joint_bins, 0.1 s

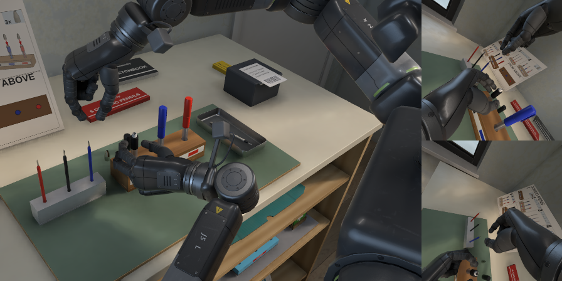R joints 126 22 -101 89 100 -52 23, 554 34 991, 3 4 -100, 68 73 5, 5, tips 15 32 125, 15 61 125, 7 43 74, -10 40 66, -21 39 60. L joints 49 6 -70 115 -40 -99 146, 520 -41 891, 85 -49 -21, -50 -87 0, 25, tips 14 -27 125, 23 -66 125, 6 -67 125, -10 -40 66, -21 -39 60. Torso joints 174. Base. Camera 136 432 1376, 35 -72 -60, -85 -51 12

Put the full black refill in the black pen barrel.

126 119 127 121 124 129 133 12 128 128 128 128 128 128 128 128 128 128 128 128 128 128 128 128 128 128 128 128 128 128 66 128 128 128 128 128 128 128 128 128 128 128 128 128 128 128 128 128 128 128
